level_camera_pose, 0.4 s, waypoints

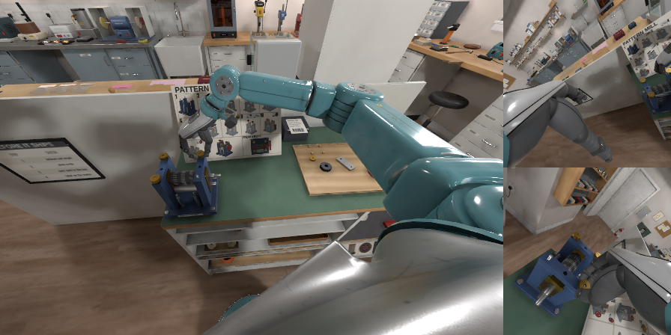R -157 350 374, 0 100 0, -99 0 -13, 16, tips 16 30 124, 23 61 125, 6 62 125. L -375 61 111, 0 100 0, 50 0 -87, 96, tips 15 12 123, 21 -106 124, 4 -106 125. Base. Head -30 48. Camera 1384, 0 74 67, 100 0 0
R461588343500600500401500487016t500500500i500500500m500500500 L406515278500600500550500413096t500500500i500500500m500500500 B500500500 E500500

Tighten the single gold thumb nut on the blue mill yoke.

R460587343500600499400500508001t501530488i498488495m499485493
